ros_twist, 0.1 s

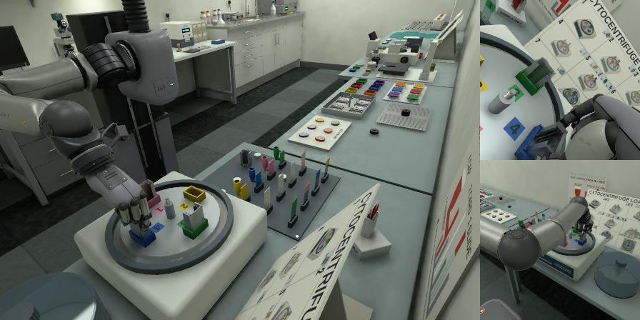R 478 -397 147, -1 0 -100, 100 1 -1, 18, tips 12 17 104, 12 59 105, 6 38 53, -8 36 47. Base. Camera 854 -571 489, -52 67 -52, 81 59 -5

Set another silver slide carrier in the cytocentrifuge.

twist: {linear: {x: 0.000, y: 0.000, z: 0.010}, angular: {x: 0.00, y: 0.00, z: 0.00}}
gripper: {position: 0.020}
thumb: {thumb_x: 0.004, thumb_y: -0.015, thumb_z: 0.000}
index: {index_x: -0.001, index_y: 0.022, index_z: 0.000}
middle: {middle_x: 0.000, middle_y: 0.000, middle_z: 0.000}
ring: {ring_x: 0.000, ring_y: 0.000, ring_z: 0.000}
cmd_vel: {linear: {x: 0.000, y: 0.000}, angular: {z: 0.00}}
